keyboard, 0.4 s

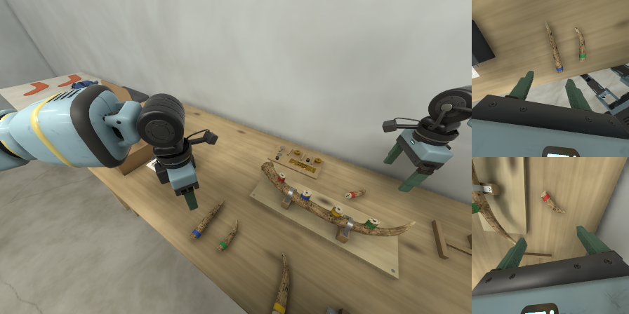R 465 360 332, 0 100 -1, 26 0 96, 100. L -119 352 254, 2 100 1, 45 0 -90, 64. Base. Head 0 42. Camera 1366, 0 67 74, 100 0 0

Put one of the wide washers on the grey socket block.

B 82 61 4.6
